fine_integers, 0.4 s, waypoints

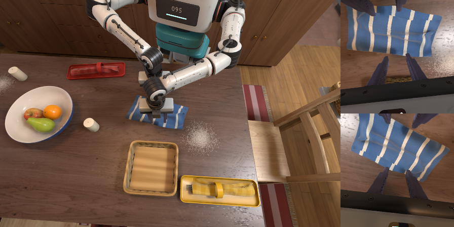R 471 18 70, 0 0 -100, 37 -93 0, 51. L 589 74 70, 0 0 -100, -37 93 0, 51. Base. Camera 845 215 754, -41 -13 -90, -34 94 2
47094,1811,6980,30820,5972,-49,5069,58851,7445,6950,5885,-30804,36,5055,0,0,0

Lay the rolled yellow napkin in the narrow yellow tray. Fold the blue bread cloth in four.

48383,3881,4843,31415,1647,58,5069,58651,4898,4826,1670,-31349,-39,5055,-3,0,0
